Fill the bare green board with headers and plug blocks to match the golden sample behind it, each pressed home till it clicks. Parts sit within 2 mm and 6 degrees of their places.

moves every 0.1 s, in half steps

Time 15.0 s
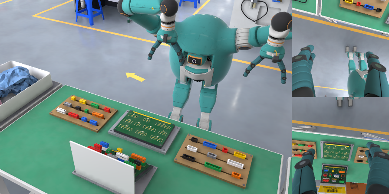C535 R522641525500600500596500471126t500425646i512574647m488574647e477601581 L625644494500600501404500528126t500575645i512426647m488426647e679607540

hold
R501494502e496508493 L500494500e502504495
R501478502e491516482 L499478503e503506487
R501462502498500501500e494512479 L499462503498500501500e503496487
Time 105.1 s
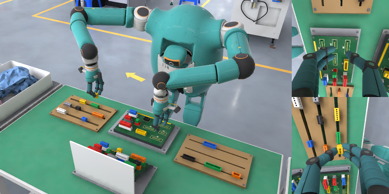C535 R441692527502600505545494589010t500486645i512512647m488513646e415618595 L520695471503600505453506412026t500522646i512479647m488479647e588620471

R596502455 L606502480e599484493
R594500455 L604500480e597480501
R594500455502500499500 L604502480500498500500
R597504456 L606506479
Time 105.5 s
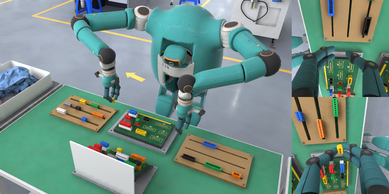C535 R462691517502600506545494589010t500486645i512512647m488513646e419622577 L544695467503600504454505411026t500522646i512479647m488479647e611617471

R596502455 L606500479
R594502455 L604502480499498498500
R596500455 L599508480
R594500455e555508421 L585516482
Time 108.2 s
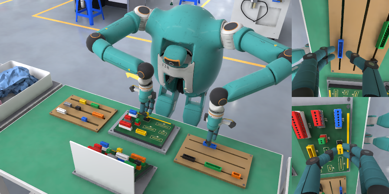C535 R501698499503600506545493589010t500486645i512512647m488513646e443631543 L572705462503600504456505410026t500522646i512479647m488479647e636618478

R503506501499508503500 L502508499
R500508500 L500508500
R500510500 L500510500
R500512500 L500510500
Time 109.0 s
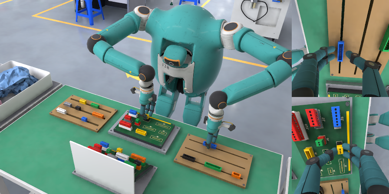C535 R502701498502600505549494587010t500486645i512512647m488513646e444633542 L572709462503600504456505410026t500522646i512479647m488479647e635620478

Rt500513495i500489496m500491497 L500508500
Rt500515493i500488495m500490496
Rt500516493i500487495m500489496
hold
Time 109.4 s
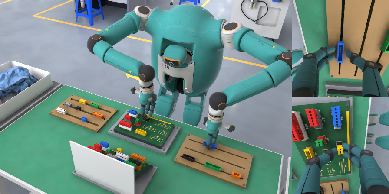C535 R502701498502600505549494587009t500486645i512512647m488513646e444633542 L572710462503600504456505410026t500522646i512479647m488479647e635620478

hold
R500508500i500487494 Lt500495500i500506500m500507500
R500514500
R500518500 Lt500495500i500506500
R501520502 Lt500495500i500506499m500507499
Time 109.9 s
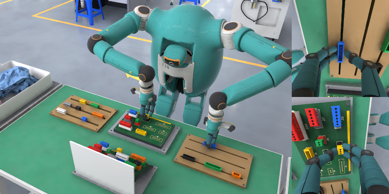C535 R502702498502600505549495587009t500487645i512512646m488513646e444633542 L572710462503600504456505410016t500518646i512484647m488484647e635620478

R501522502 Lt500495500i500506500m500507500
R501520502 Lt500497500i500506500
Lt500496499i500503499m500503499
Lt500490495i500507496m500507496
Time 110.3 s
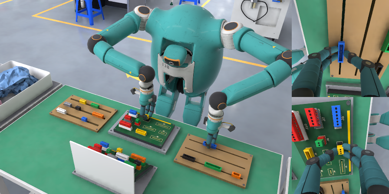C535 R502702498502600505549495587008t500487644i512513646m488513646e444634542 L572710462503600504456505410012t500516646i512487647m488488648e635620478

Lt500484492i500511494m500511494
Lt500483492m500512494
Li500512495m500513494
hold
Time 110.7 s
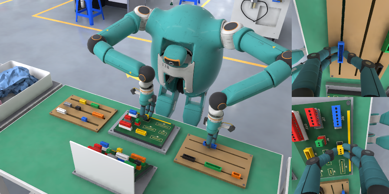C535 R501702498502600505549495587008t500487644i512513646m488513646e444634542 L572710462503600504456505410010t500514645i512488646m488488646e635620478

L498498496m500513495
hold
L498498496
hold
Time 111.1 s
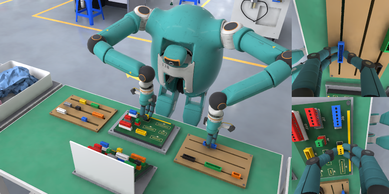C535 R501702498502600505549495587008t500487644i512513646m488513646e444634542 L572710462503600504456505410010t500514645i512488646m488488647e634620478

hold
R501510502t500511496i500490497m500491497 L499484498
R501502502t500504499i500496499m500497499 L499466498
R501502502t500499500i500501500m500501500 L499442498
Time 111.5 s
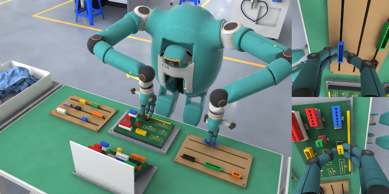C535 R502702498502600505549494587010t500486645i512513646m488513647e444634542 L572705461503600504456505410010t500514645i512488646m488488647e635618478

R501502502t500498500i500502500m500502500 L493428504502500499500
R501488502t500497500i500503500m500503500 L461438515
R495474503t500497500i500504500m500504500 L424458527
R467468510t500495500i500505500m500506500 L404480532
